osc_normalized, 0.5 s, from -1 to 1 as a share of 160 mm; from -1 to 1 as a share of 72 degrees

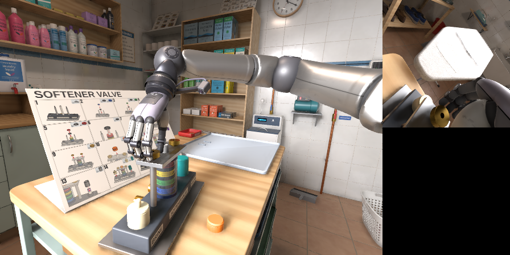R 467 -59 153, 0 -1 -100, -19 98 -1, 35, tips 13 16 105, 18 63 105, 3 63 105, -11 63 102. Base. Camera 232 201 271, 50 -85 -19, -86 -51 3

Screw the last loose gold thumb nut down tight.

[0.008, -0.003, -0.001, 0.002, 0.003, 0.367, 0.85, 0.001, 0.041, 0.000, 0.000, -0.056, 0.000, 0.000, -0.046, 0.000, 0.000, -0.043, 0.000, 0.000, 0.000, 0.000]
